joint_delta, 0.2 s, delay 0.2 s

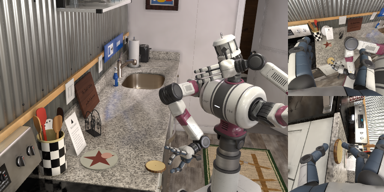R joints 108 -14 37 123 -155 -103 161, 491 6 931, 96 7 -27, 27 -7 96, 35, tips 0 -30 145, 23 103 129, 0 23 147, -23 103 129. L joints 138 61 101 120 124 50 -81, 403 82 1424, 44 -83 -35, -89 -44 -7, 126, tips 0 76 145, 23 -74 147, 0 -74 147, -23 -74 147. Torso joints 219. Camera 1445 1022 1819, -56 -75 -35, -80 59 3

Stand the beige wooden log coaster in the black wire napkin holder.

R453496457428466456463491t500504499i500499501m500496499r500499501 L500500500500500499500500
